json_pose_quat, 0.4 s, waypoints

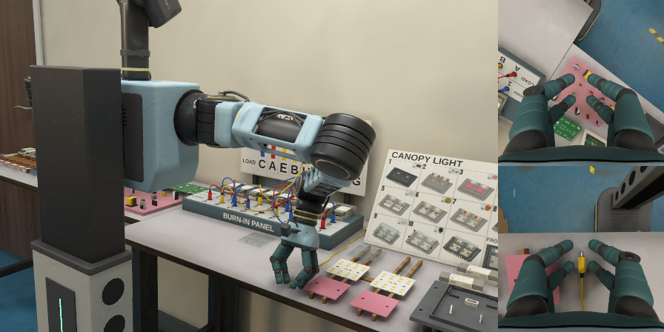R 198 -350 22, -35 0 -94, 0 100 0, 20, tips 19 -18 131, 19 18 131, -19 19 131, -19 -18 131. L 357 349 234, -17 -12 -98, -58 82 0, 16, tips 19 16 131, 19 -16 131, -19 -16 131, -19 16 131. Base. Camera -656 -821 504, 80 56 -22, 58 -81 3
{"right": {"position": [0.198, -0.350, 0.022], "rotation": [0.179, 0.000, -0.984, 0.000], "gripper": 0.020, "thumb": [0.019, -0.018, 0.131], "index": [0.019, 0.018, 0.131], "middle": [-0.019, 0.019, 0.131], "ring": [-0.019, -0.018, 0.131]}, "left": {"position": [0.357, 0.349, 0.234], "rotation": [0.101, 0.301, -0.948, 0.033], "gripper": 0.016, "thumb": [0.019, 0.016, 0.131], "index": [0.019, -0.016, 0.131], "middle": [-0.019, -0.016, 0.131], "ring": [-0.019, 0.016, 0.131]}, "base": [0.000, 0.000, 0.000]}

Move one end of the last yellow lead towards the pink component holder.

{"right": {"position": [0.198, -0.350, 0.018], "rotation": [0.178, 0.000, -0.984, -0.001], "gripper": 0.004, "thumb": [0.019, -0.010, 0.131], "index": [0.019, 0.010, 0.131], "middle": [-0.019, 0.013, 0.131], "ring": [-0.019, -0.014, 0.131]}, "left": {"position": [0.356, 0.349, 0.234], "index": [0.019, -0.016, 0.132], "ring": [-0.019, 0.017, 0.131]}}
